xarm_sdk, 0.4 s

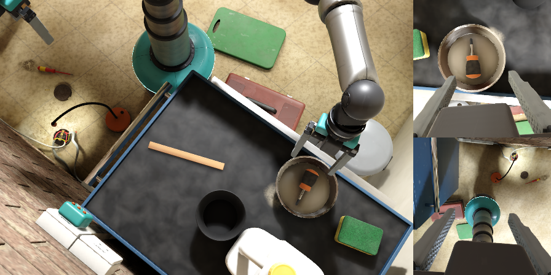R 399 41 258, 0 0 -100, 0 -100 0, 80. L 246 674 126, 32 6 -94, 16 -99 -1, 78. Camera 509 584 991, -18 -15 -97, -60 80 -1
right.set_servo_cartesian([398.6, 41.3, 257.9, 180.0, 0.0, 0.0])
right.set_gripper_position(850)
left.set_servo_cartesian([245.8, 674.5, 126.5, -179.6, -19.3, 9.1])
left.set_gripper_position(831)

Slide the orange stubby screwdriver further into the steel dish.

left.set_servo_cartesian([236.6, 650.4, 149.9, -179.9, -19.3, 9.1])
left.set_gripper_position(850)
